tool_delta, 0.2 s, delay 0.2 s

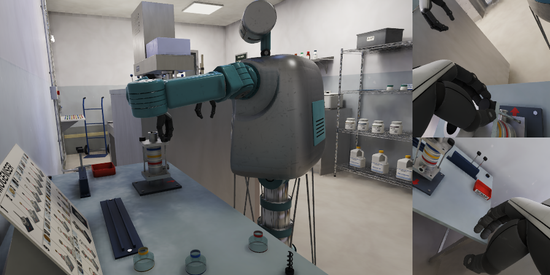R -3 135 1395, 0 100 0, -98 0 -18, 38, tips 14 20 124, 24 73 125, 7 73 125. L -171 186 1061, 0 100 0, -40 0 -92, 16, tips 17 -32 124, 24 -63 125, 6 -63 125. Base. Camera 393, -1 18 98, 100 3 0

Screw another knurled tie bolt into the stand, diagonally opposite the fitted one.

R500500500t500500500m500500500 L500499499501500510485t499478491i498512496m500512495
